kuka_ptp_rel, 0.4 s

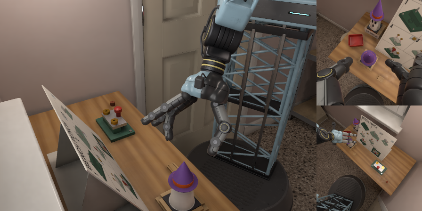R joints -27 51 -24 138 -16 -43 116, 615 40 935, 57 4 -82, 10 -99 2, 94, tips 0 -59 176, 30 124 158, 0 58 178, -30 122 159. Torso joints 676. Base. Camera 1122 295 1392, -69 -49 -53, -57 82 -1

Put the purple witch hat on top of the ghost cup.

PTP_REL {A1 -0.33, A2 -4.29, A3 -0.55, A4 1.82, A5 -0.91, A6 2.38, A7 -0.44}
GRIP(94.6)
SET_index({index_x 0.0, index_y -1.5, index_z 1.1})
SET_ring({ring_x 0.0, ring_y 1.7, ring_z -1.5})
